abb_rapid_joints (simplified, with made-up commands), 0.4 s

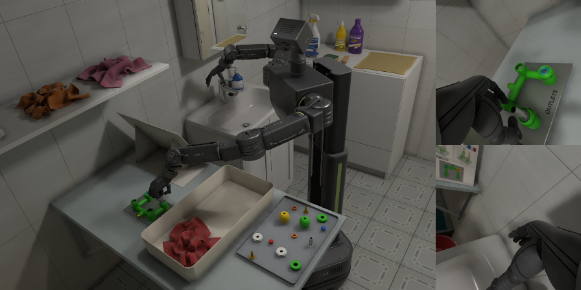R joints 92 131 -81 127 -100 65 -155, 273 -538 206, 0 0 -100, 90 -43 0, 81, tips 13 -10 103, 18 89 104, 3 90 105, -11 90 102, -24 88 86. L joints 88 16 -104 51 68 -50 52, 725 120 82, 1 0 -100, -100 -7 -1, 13, tips 14 -21 91, 14 -57 92, 6 -36 62, -8 -34 55, -18 -34 49. Torso joints 739. Base. Camera 717 1268 1038, -18 -81 -55, -95 29 -11
T_ROB_R: MoveAbsJ [91.9,130.6,-81.5,127.4,-99.7,64.5,-154.9], v10, fine, tool0;
T_ROB_R: g_MoveTo 80.6;
T_ROB_R: Set_thumb [12.6,-10.4,103.3];
T_ROB_R: Set_index [17.7,89.0,104.3];
T_ROB_R: Set_middle [3.3,89.6,105.3];
T_ROB_R: Set_ring [-10.5,89.9,102.2];
T_ROB_R: Set_little [-23.7,87.9,85.8];
T_ROB_L: MoveAbsJ [87.7,15.6,-104.0,50.8,68.2,-50.2,52.3], v10, fine, tool0;
T_ROB_L: g_MoveTo 13.3;
T_ROB_L: Set_thumb [14.1,-21.1,90.6];
T_ROB_L: Set_index [14.3,-57.5,91.5];
T_ROB_L: Set_middle [5.7,-36.5,61.8];
T_ROB_L: Set_ring [-8.2,-34.3,54.7];
T_ROB_L: Set_little [-18.5,-33.8,48.5];
Set_torso [738.8];
Set_base [0.0,0.0,0.0];

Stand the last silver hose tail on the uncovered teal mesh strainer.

T_ROB_R: MoveAbsJ [91.9,130.6,-81.5,127.4,-99.8,64.5,-154.9], v10, fine, tool0;
T_ROB_R: Set_thumb [12.5,-10.3,103.3];
T_ROB_L: MoveAbsJ [94.0,33.8,-105.7,73.2,68.6,-50.9,51.2], v300, fine, tool0;
T_ROB_L: g_MoveTo 13.4;
T_ROB_L: Set_thumb [14.2,-20.9,90.6];
T_ROB_L: Set_middle [5.7,-36.6,61.5];
T_ROB_L: Set_little [-17.5,-32.8,50.5];
Set_base [-0.1,0.0,0.0];
